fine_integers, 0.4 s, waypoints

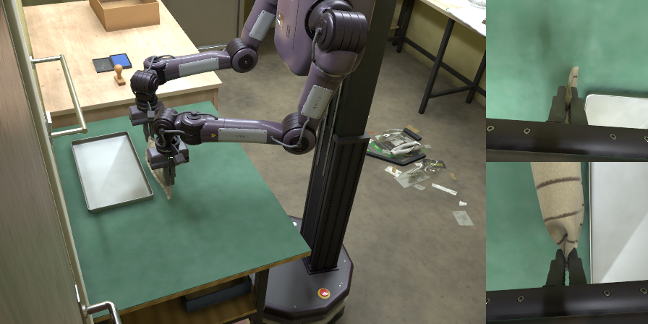R 520 -123 93, 0 0 -100, 99 17 0, 5. L 481 101 93, 0 1 -100, 99 17 0, 4. Base. Camera 573 1224 1086, -21 -75 -63, -97 23 5
52015,-12271,9290,-20273,-23974,-1,498,48120,10149,9278,-20202,-24015,-78,407,0,0,0

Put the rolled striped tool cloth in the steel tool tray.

58676,-18936,7991,-20535,-24322,-787,0,54762,3398,8028,-20464,-24337,-844,41,-2,-3,0
